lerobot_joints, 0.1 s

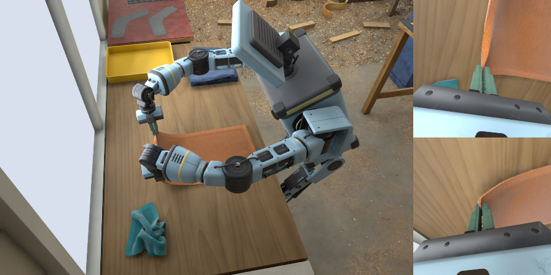R joints 115 15 -87 50 -80 87 -55, 642 -108 76, -11 21 -97, -99 -2 11, 4. L joints 117 21 -92 55 -76 84 -55, 641 152 78, -10 -22 -97, -99 -2 10, 4. Torso joints 379. Base. Camera 613 940 1198, -13 -65 -75, -98 20 0
{"right_j1.pos": 114.8, "right_j2.pos": 14.6, "right_j3.pos": -87.4, "right_j4.pos": 50.2, "right_j5.pos": -80.4, "right_j6.pos": 86.6, "right_j7.pos": -55.4, "right_grip.pos": 4, "left_j1.pos": 117.3, "left_j2.pos": 21.2, "left_j3.pos": -92.5, "left_j4.pos": 55.1, "left_j5.pos": -75.9, "left_j6.pos": 84.2, "left_j7.pos": -55.3, "left_grip.pos": 4, "t1.pos": 379.2, "forward.pos": 0.0, "left.pos": 0.0, "turn_left.pos": 0.0}

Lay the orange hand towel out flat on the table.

{"right_j1.pos": 113.9, "right_j2.pos": 12.0, "right_j3.pos": -87.6, "right_j4.pos": 44.5, "right_j5.pos": -80.7, "right_j6.pos": 86.2, "right_j7.pos": -58.7, "right_grip.pos": 1, "left_j1.pos": 116.0, "left_j2.pos": 18.9, "left_j3.pos": -92.6, "left_j4.pos": 50.3, "left_j5.pos": -76.2, "left_j6.pos": 83.8, "left_j7.pos": -58.0, "left_grip.pos": 2, "t1.pos": 379.2, "forward.pos": 0.0, "left.pos": 0.0, "turn_left.pos": 0.0}
